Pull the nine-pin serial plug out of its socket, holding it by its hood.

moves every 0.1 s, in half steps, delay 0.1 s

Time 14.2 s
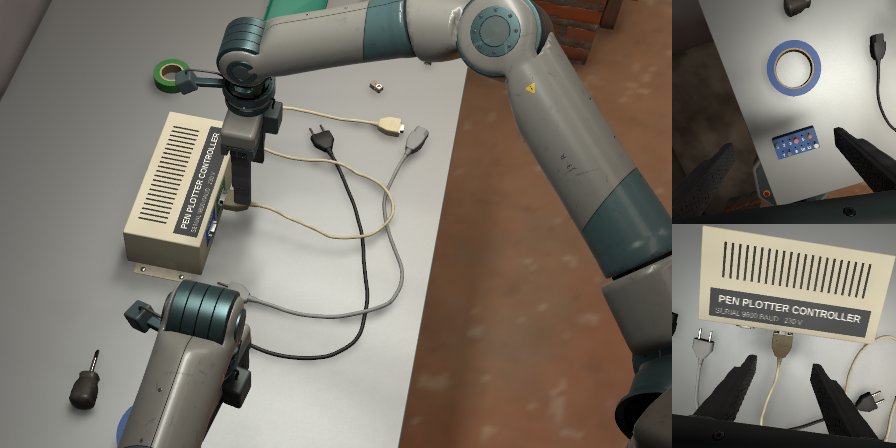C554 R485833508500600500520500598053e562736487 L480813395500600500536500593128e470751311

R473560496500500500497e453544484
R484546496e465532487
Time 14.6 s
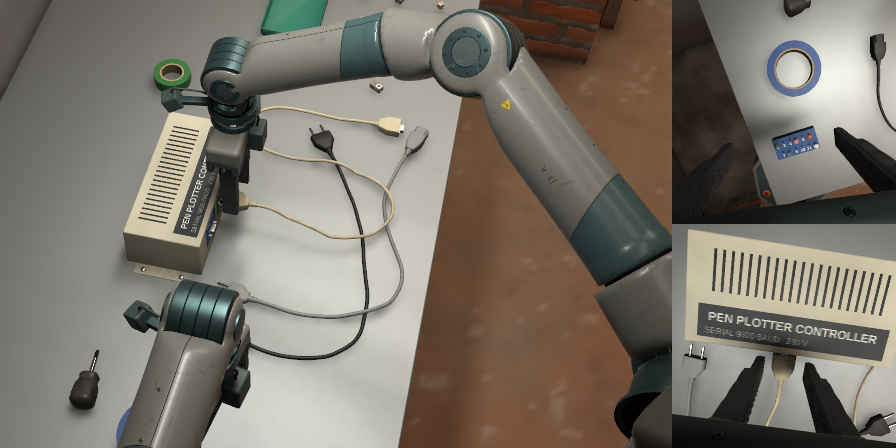C554 R480843507501600500520500598050e556741486 L480813396500600500536500593128e470751311

R501498496
hold
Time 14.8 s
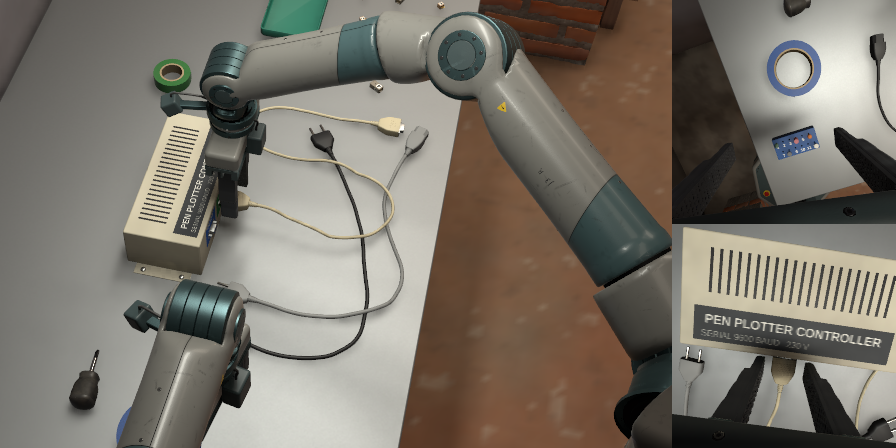C554 R480843507500600500520500598050e556741486 L480813395500600500536500593128e470751311

hold
L500500497
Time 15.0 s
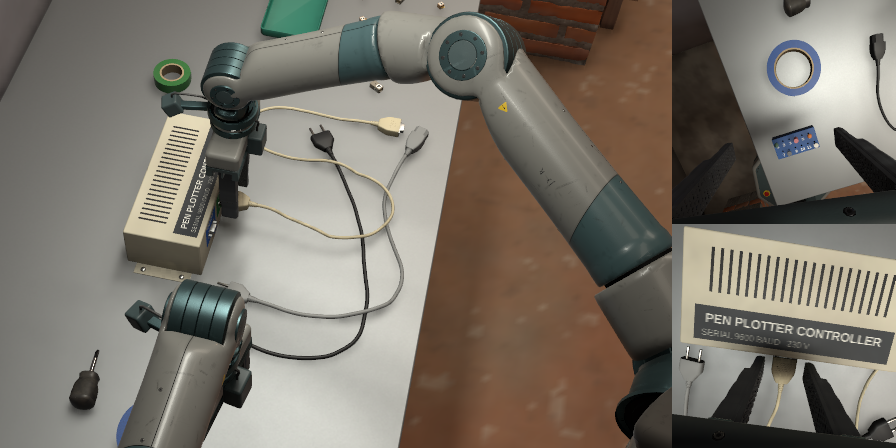C554 R480843507500600500520500598050e556741486 L480813395500600500536500593128e470751311

R503502497e494514497 L501504496e500510503
R503508497e494520497 L501510496e500516503
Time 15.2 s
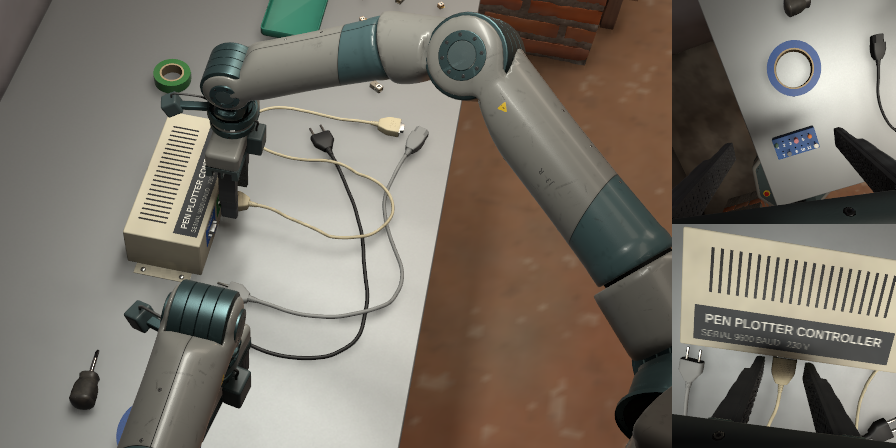C554 R480843507500600500520500598050e556741486 L480813395500600500536500593128e470752311

R503512497 L503512497e500518503
hold
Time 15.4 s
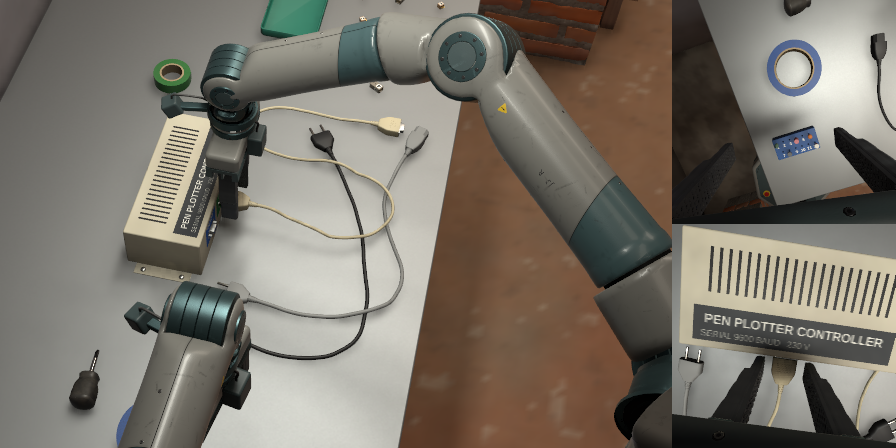C554 R480845507500600500520500598050e556742486 L480814395500600500536500593128e470753311

hold
hold
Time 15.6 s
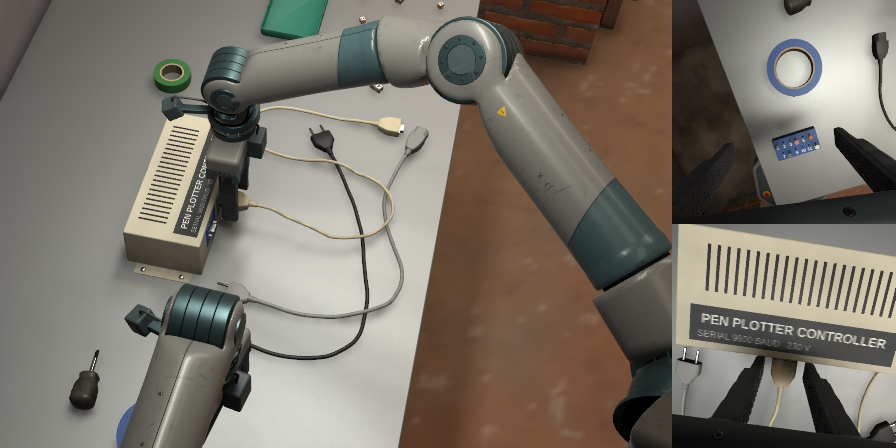C554 R480845507500600500520500598050e556743486 L480815395500600500536500593128e470753311

R501496496500500500468
hold
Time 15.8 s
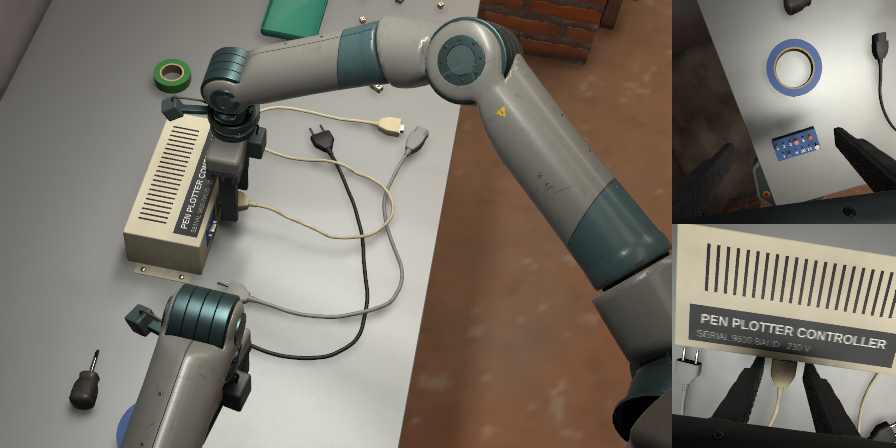C554 R480845507500600500520500598047e556743486 L480815395500600500536500593128e470753311

hold
hold
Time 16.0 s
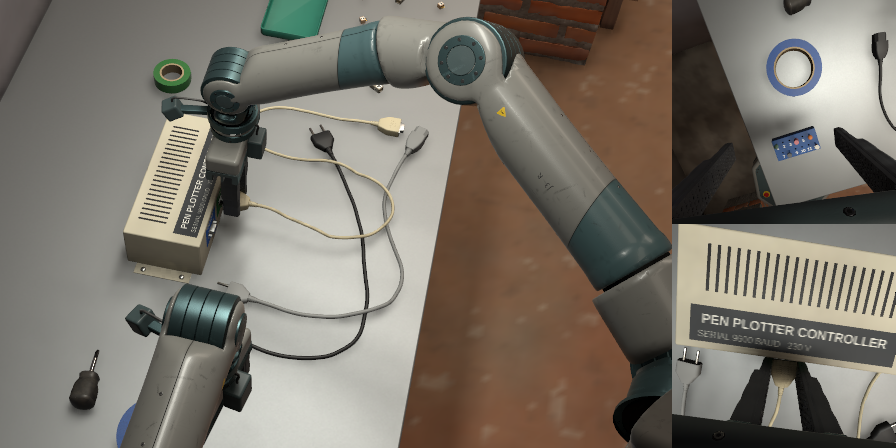C554 R480845507500600500520500598029e556743486 L480815395500600500536500593128e470753311

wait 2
R506496497
R510496496
R516496496
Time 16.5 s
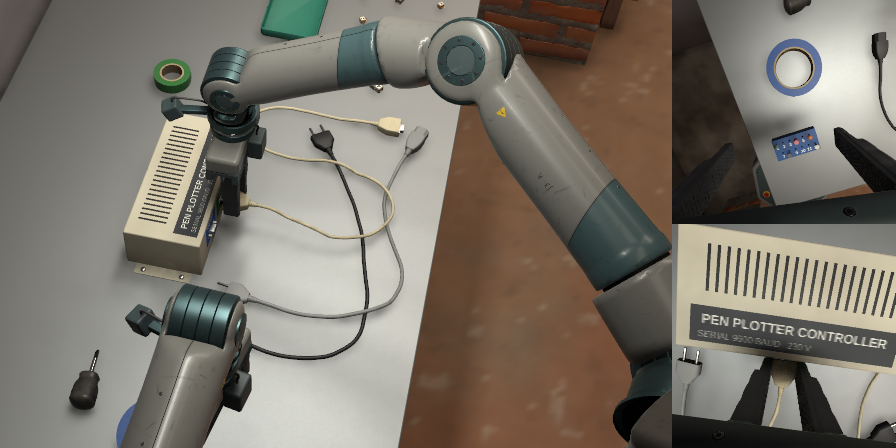C554 R480845507500600500520500598029e556742486 L480815395500600500536500593128e470753311

R524496493
R533496490
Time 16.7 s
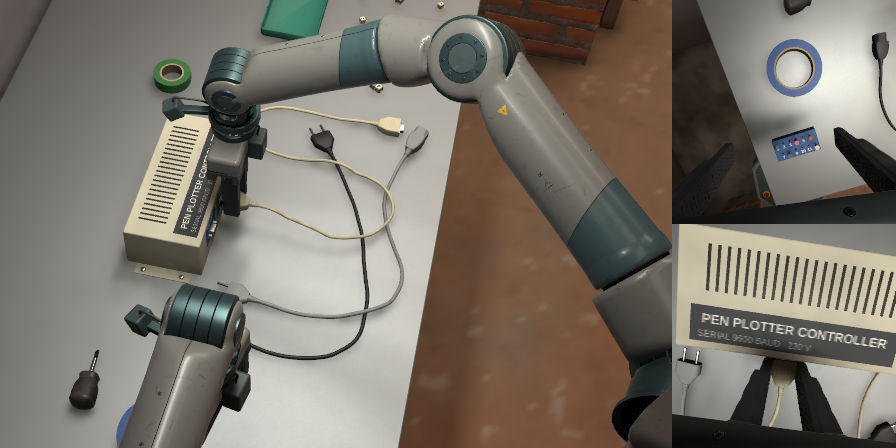C554 R480845507499600500520500598029e558742486 L480815396500600500536500593128e470753311

R540496489 L504496496
R540496489
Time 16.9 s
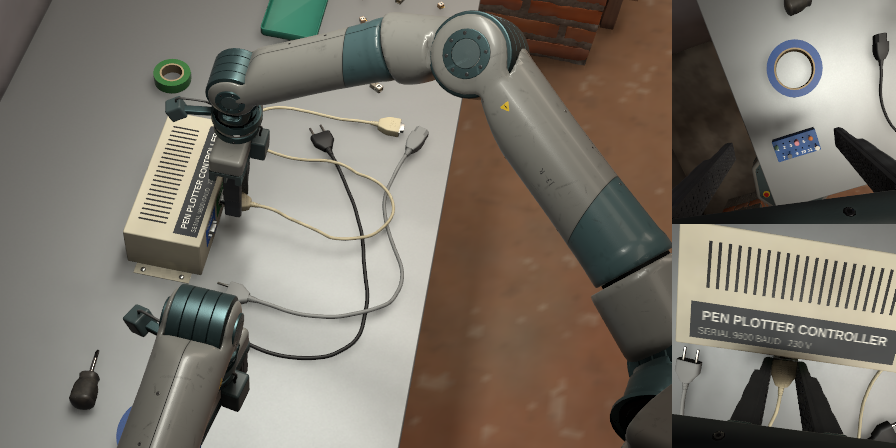C554 R483845507499600500520500598029e560740487 L480815396500600500536500593128e470753311

R527496493
R516500496500500500500
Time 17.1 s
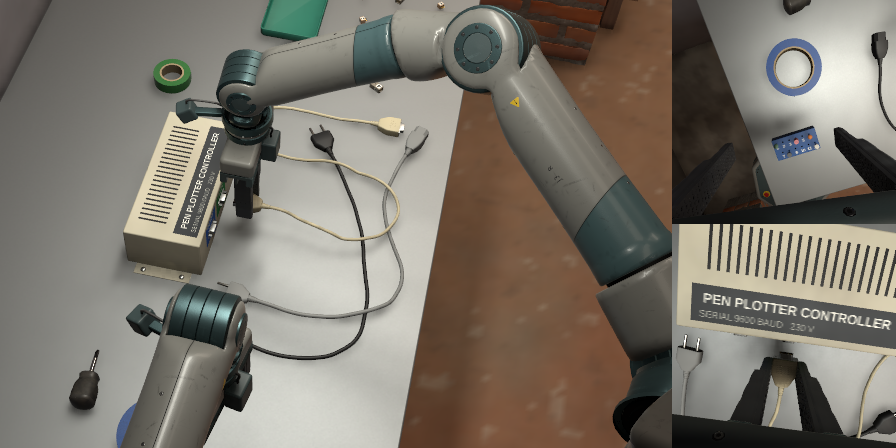C554 R486845506500600500520500598029e562739488 L481814395500600500536500593128e470753311

hold
R503498497
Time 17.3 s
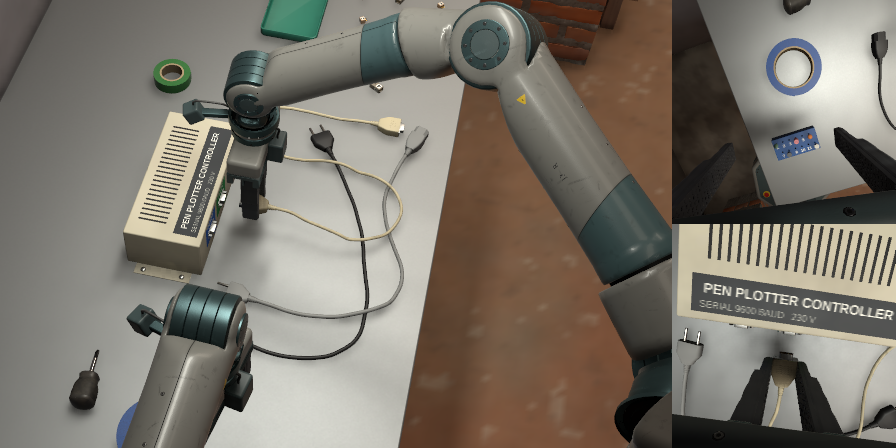C554 R488845506500600500520500598029e563739488 L480815395500600500536500593128e470754311

L503498497
hold
